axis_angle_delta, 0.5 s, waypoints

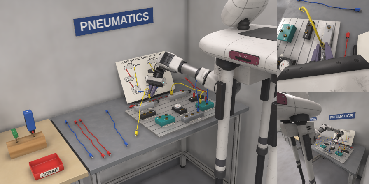R 815 86 98, -25 66 -71, 93 37 1, 14. Base. Camera -708 1072 892, 79 -47 -39, -53 -85 -6

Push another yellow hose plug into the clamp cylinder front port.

position: 0.0 -0.1 -1.6; gripper: 0.0
base: 0.0 0.0 0.0
